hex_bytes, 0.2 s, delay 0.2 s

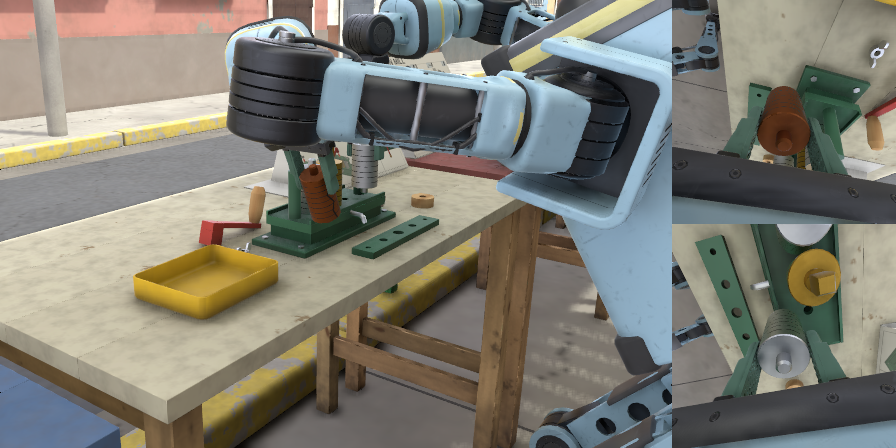R 58 254 1241, 0 100 0, -82 0 57, 49. L -27 265 1046, 23 92 33, -83 1 56, 49. Base. Camera 1201, 0 30 95, 100 -1 0

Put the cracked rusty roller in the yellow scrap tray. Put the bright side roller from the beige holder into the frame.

8078A8815800800800BAB9E88CC73F8096E37EFBAF800800800
